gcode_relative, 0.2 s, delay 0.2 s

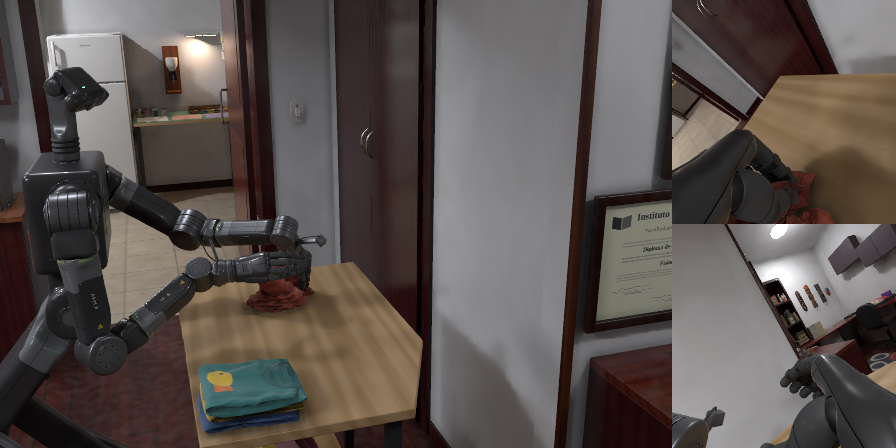R 511 -92 201, 87 45 -21, 50 -79 36, 68, tips 15 5 124, 21 88 126, 4 88 125, -12 89 122, -27 89 109. L 604 116 42, 0 0 -100, -50 -86 0, 0, tips 16 -37 124, 22 -51 126, 4 -49 124, -13 -47 122, -28 -49 110. Base. Camera 208 -1812 834, 24 92 -30, 97 -26 -3

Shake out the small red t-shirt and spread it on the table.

T2 G91 G1 X-0.5 Y-0.2 Z25.6 A0.9 B-0.7 C-1.5 S0.0
